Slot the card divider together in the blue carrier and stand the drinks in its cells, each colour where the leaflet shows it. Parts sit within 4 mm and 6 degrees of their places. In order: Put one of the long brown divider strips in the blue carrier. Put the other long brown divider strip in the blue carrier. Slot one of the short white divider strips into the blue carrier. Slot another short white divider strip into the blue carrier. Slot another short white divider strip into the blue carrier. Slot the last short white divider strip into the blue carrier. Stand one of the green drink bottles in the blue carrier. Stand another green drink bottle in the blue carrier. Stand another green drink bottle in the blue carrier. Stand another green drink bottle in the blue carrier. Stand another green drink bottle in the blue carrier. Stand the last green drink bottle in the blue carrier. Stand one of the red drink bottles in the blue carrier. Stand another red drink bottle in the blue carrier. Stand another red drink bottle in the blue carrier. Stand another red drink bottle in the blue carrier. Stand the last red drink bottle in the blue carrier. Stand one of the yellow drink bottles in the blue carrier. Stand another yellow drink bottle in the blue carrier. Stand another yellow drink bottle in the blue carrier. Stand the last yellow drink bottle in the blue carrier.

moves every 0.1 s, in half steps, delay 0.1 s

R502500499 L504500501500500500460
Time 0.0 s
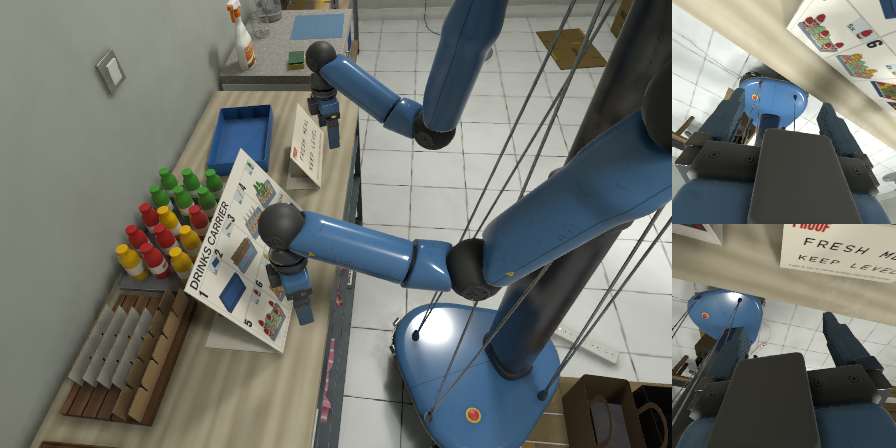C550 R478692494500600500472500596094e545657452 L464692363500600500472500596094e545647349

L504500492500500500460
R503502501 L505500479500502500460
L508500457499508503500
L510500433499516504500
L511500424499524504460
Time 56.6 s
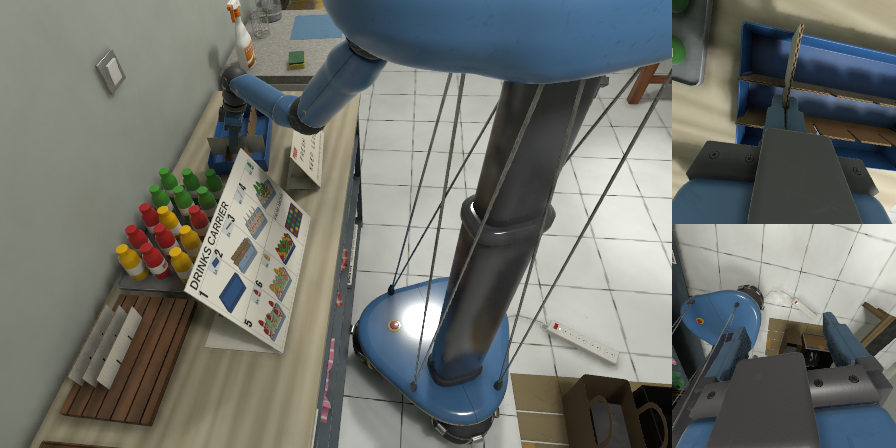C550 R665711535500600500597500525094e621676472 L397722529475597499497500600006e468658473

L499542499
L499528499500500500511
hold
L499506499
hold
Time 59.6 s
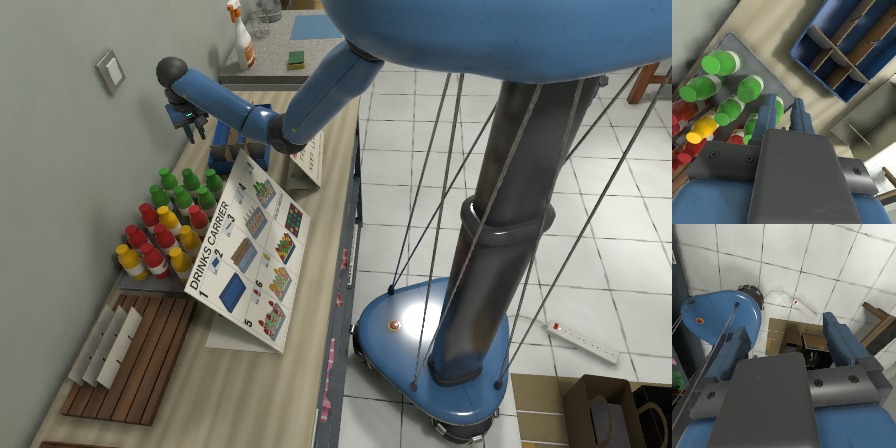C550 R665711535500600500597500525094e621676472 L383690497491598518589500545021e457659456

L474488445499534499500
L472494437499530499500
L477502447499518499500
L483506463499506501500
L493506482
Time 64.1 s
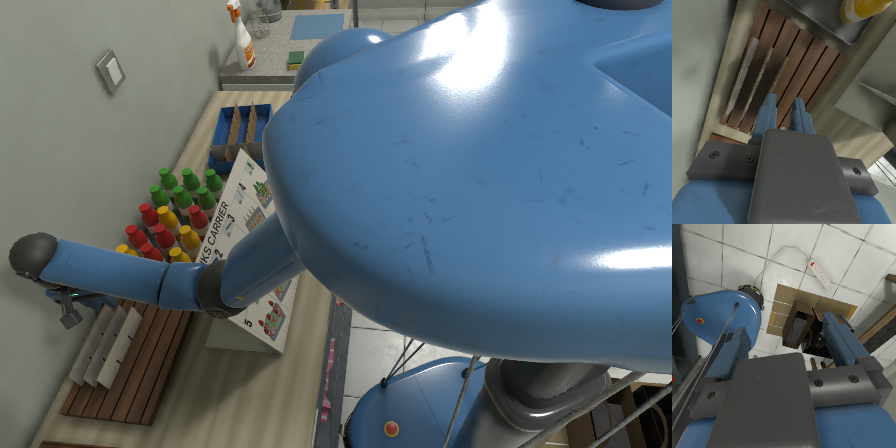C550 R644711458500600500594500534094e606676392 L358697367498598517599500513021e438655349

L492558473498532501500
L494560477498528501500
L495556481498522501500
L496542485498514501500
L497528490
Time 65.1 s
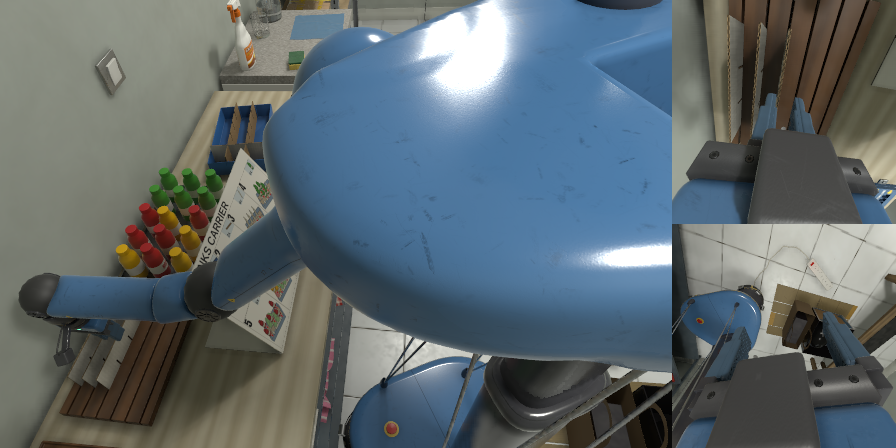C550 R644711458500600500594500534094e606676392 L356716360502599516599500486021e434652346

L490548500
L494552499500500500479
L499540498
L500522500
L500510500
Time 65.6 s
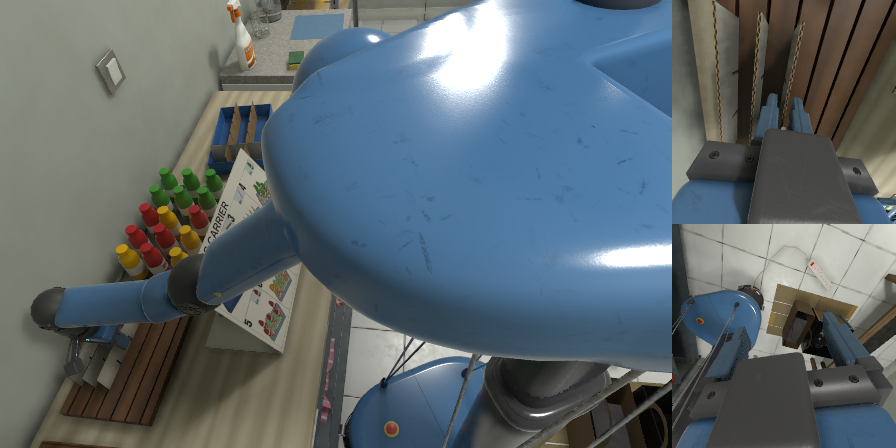C550 R644711458500600500594500534094e606676392 L354728360503599516599500486011e429647346

hold
hold
hold
L500480500
L501454502
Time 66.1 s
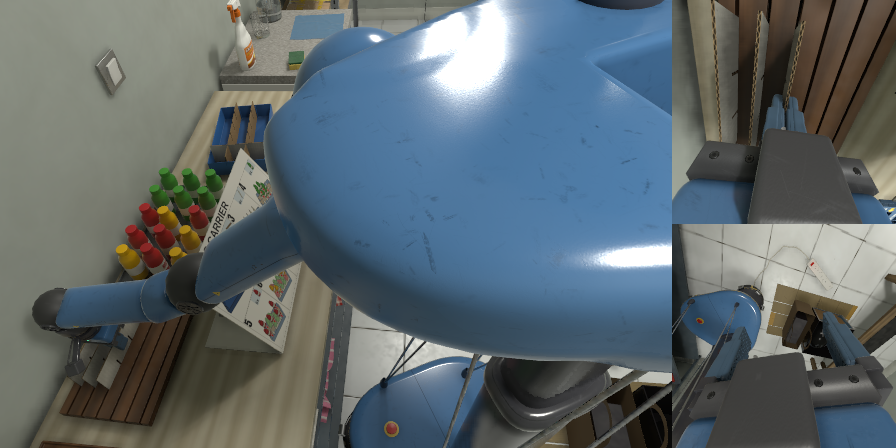C550 R644711458500600500594500534094e606676392 L354728360502599516599500486006e429646346

L505424509
L512406518
L521402532500494500500
L526412546502486499500
L524434545502476499500
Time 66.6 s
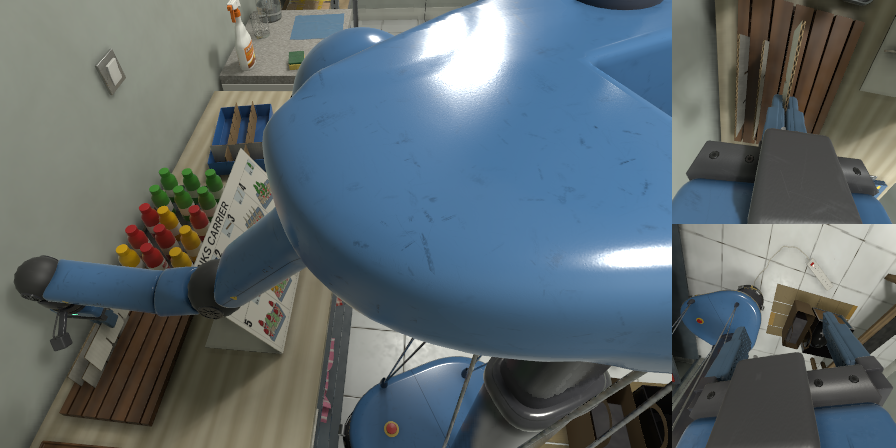C550 R644711458500600500594500534094e606676392 L357706366501599516599501490006e435653347

L519454539503466497500
L518466535503462497500
L516470533503462500500
L518474532503462500500
L518476532503462500500
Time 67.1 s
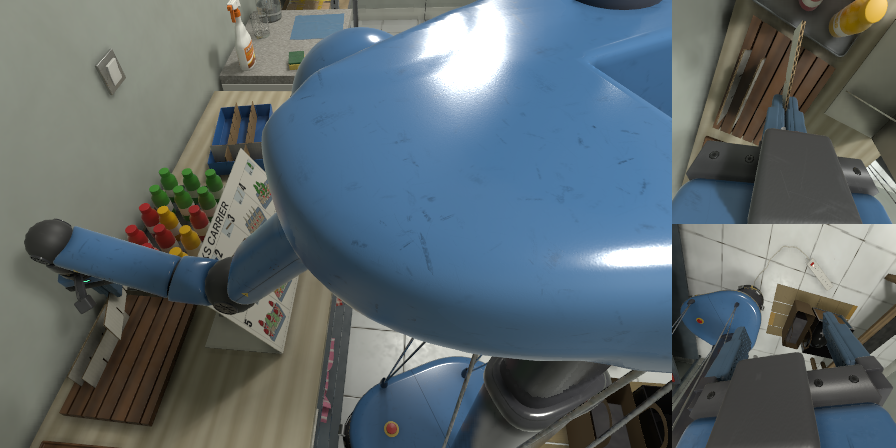C550 R644711458500600500594500534094e606676392 L362695376496598518597500522006e441657351

L519478533503462500500
L518480535503462500500
L519480536503462500500
L519482536503462500500
L519484536501462502500
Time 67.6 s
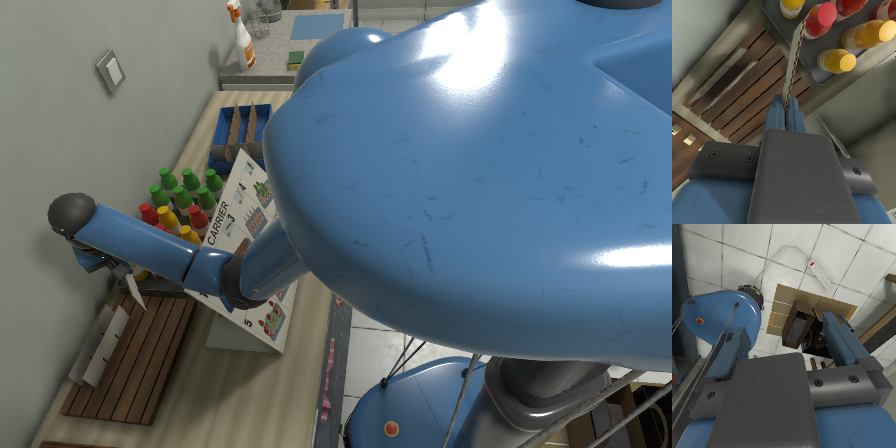C550 R644711458500600500594500534094e606676392 L368689385488598517583500556006e446660355

L520486538501462502500
L522490536503464503500
L522492536503464503500
L520492538503462500500
L521496539503462500500
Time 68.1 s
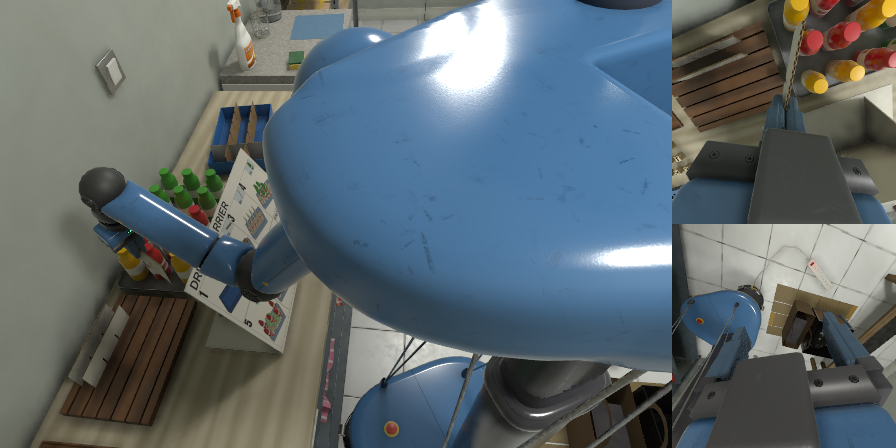C550 R644711458500600500594500534094e606676392 L373685396481597513558500582006e451662360

L526502546501464502500
L529504549500468503500
L524506542501480502500
L518508532501490502500
L508504517
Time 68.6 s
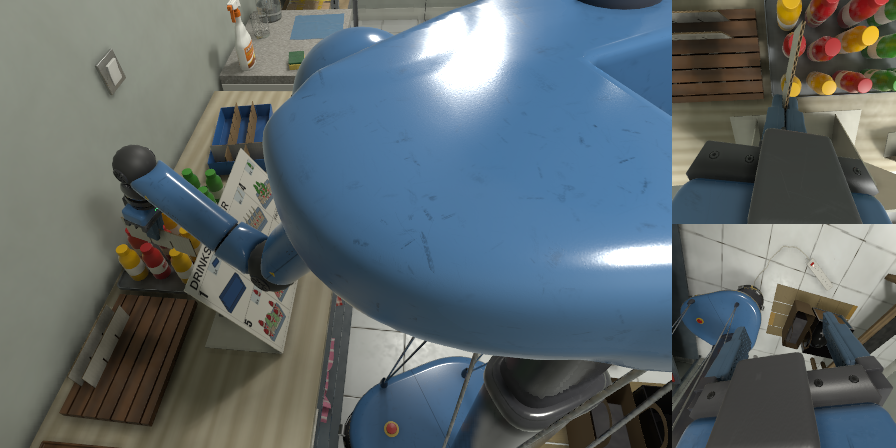C550 R644711458500600500594500534094e606676392 L380686408476597508534500594006e456663365

hold
L500500500
hold
hold
B502499500
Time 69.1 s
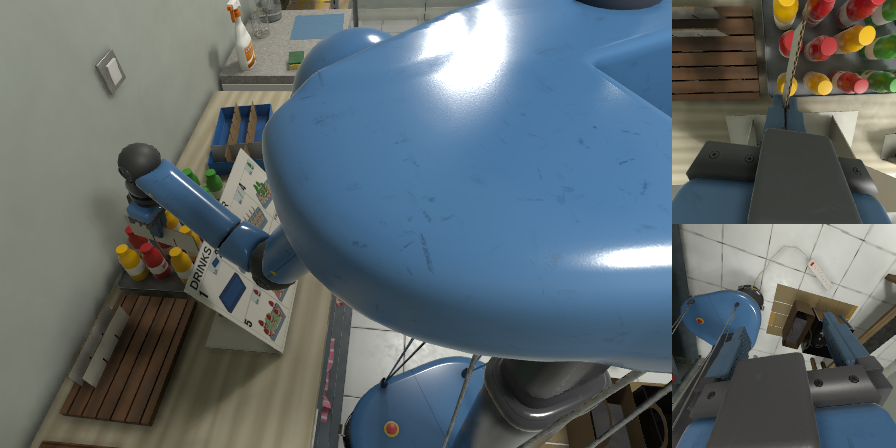C550 R644711458500600500594500534094e606676392 L380687409476597508533500594006e456664366

B505498499
B509496499
B513494498
B517493498
B520492497
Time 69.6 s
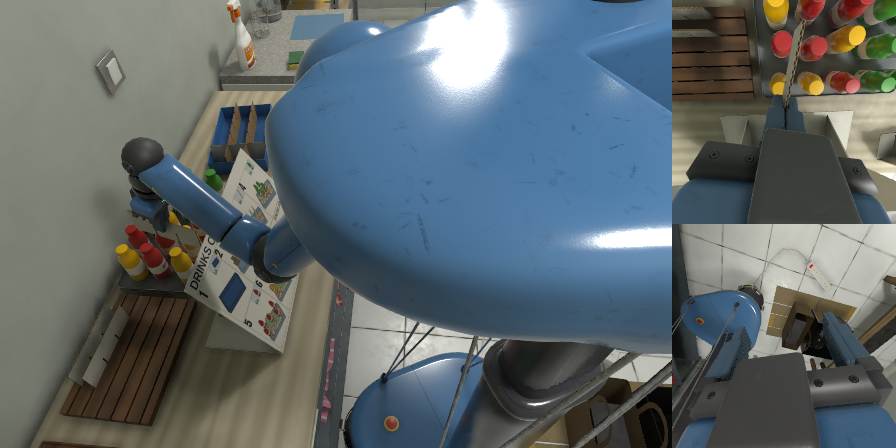C550 R645711462500600500594500533094e607676395 L381687414476597509533500594006e457664371

B523490497
B526488496
B528487496
B530487495
B533486495
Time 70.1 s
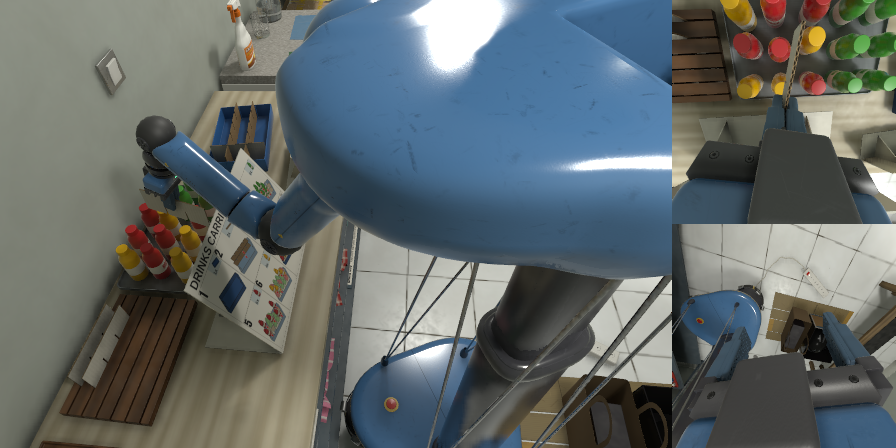C550 R648711476500600500595500532094e609676409 L383687432476597509535500594006e458664386

B535485495
B536484495
B538483495
B539483494
B539483494
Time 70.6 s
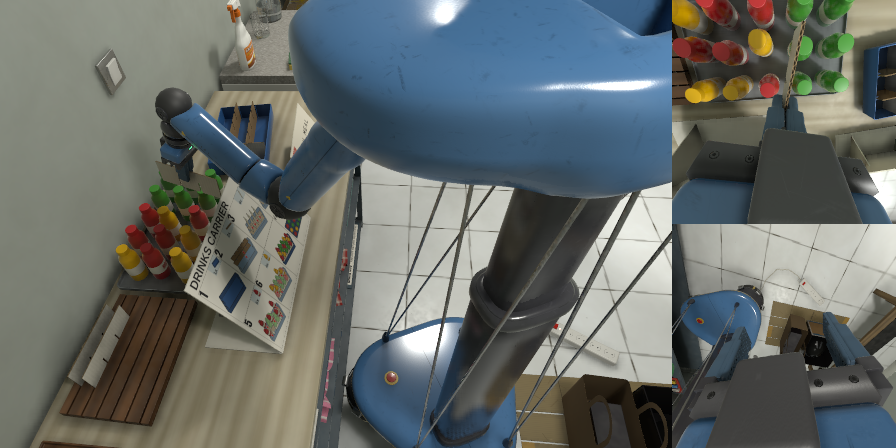C550 R652711496500600500595500530094e611676429 L386687457476597509536500593006e461664409

B539483494
B539483495
B538483495
B538483494
B536484494
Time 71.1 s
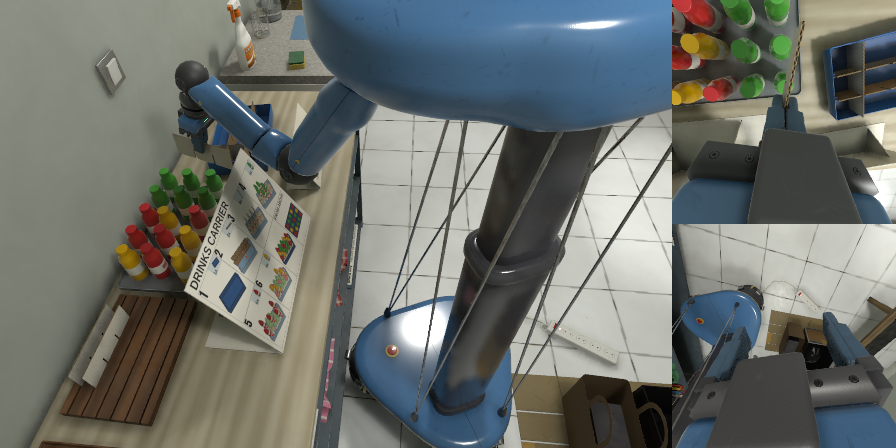C550 R657711518500600500596500528094e615676451 L391687485476597510539500592006e464664435

B535485495
B533486496
B531486496
B528488496
B525489496
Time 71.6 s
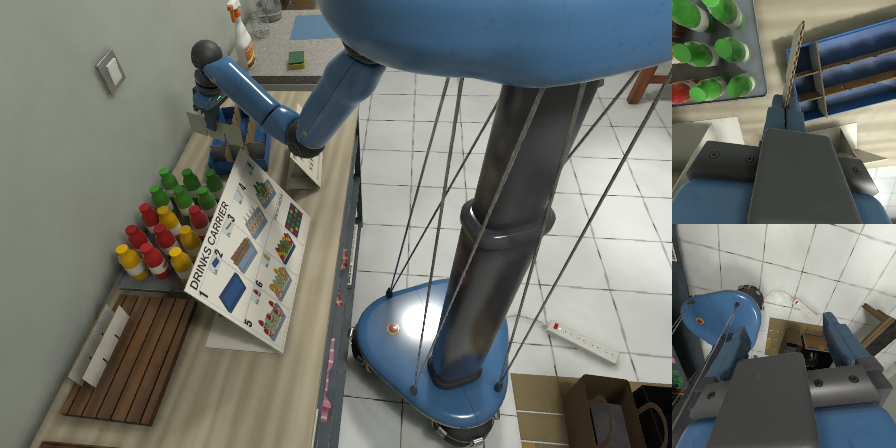C550 R662711536500600500596500526094e619676471 L395687508477597510540500592006e467664457

B522490496
B519491497
B516493498
B513495498
B509496499
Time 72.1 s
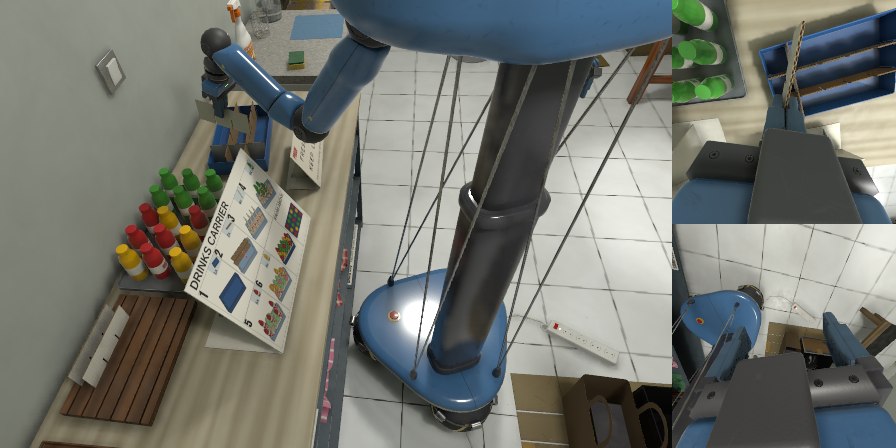C550 R665711547500600500597500525094e621676483 L398687522477597510541500591006e470664471

B505498499
hold
hold
hold
hold
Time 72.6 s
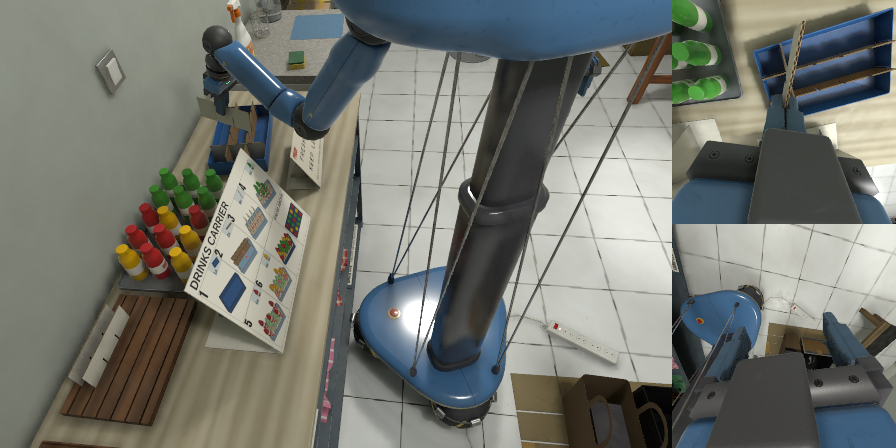C550 R665711548500600500597500525094e622676485 L398687524477597510542500591006e470664474

hold
L501502513500498500500
L500504523500496500500
L499510534500486500500
L501518541501476501500
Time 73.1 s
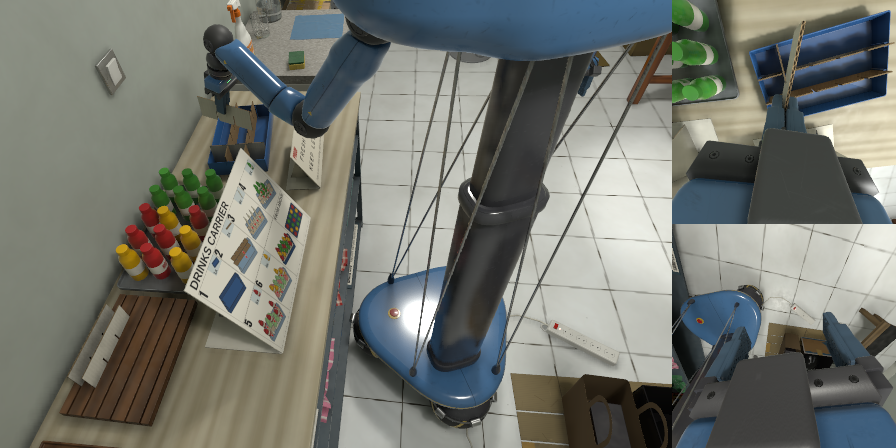C550 R665711548500600500597500525094e622676485 L398688527477597510539500592006e470663475

L501528541500472503500
L501534541500470503500
L501536538503468503500
L499540534503468503500
L501544533500472503500
